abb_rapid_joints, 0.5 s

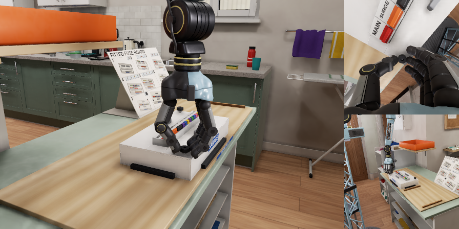R joints 15 73 9 118 -141 14 -53, 510 -47 96, 0 0 -100, -100 -4 0, 20, tips 0 -21 175, 30 21 178, 0 22 178, -30 21 178. Torso joints 962. Camera 584 564 352, -7 -96 -29, -100 7 2
MoveAbsJ [15.2,72.8,8.9,117.9,-140.6,13.6,-53.2], vmax, fine, tool0;
g_MoveTo 20.0;
Set_thumb [0.0,-21.0,175.4];
Set_index [30.3,20.5,177.8];
Set_middle [0.0,22.3,177.9];
Set_ring [-30.3,20.5,177.7];
Set_torso [961.7];

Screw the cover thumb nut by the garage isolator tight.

MoveAbsJ [28.5,76.4,21.5,117.8,-120.8,24.9,-23.6], vmax, fine, tool0;
g_MoveTo 4.1;
Set_thumb [0.0,-12.5,173.1];
Set_index [30.3,17.0,177.1];
Set_middle [0.0,15.9,176.8];
Set_ring [-30.3,16.7,176.8];
